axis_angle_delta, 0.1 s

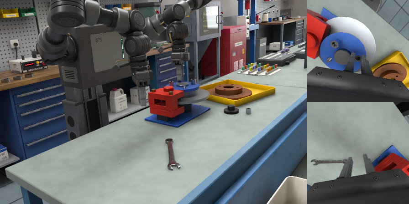R 460 -160 142, -1 0 -100, -79 61 0, 32. L 393 181 157, 0 0 -100, -34 94 0, 18. Base. Camera 1210 -950 459, -63 72 -29, 76 64 -7

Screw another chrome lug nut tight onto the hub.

right position: 0.0 0.0 0.0; rotation: -0.05 -0.93 -0.36 0.1
left position: -0.1 0.0 0.0; rotation: 0.01 0.04 -1.00 13.5; gripper: 3.3
base: 0.0 0.0 0.0
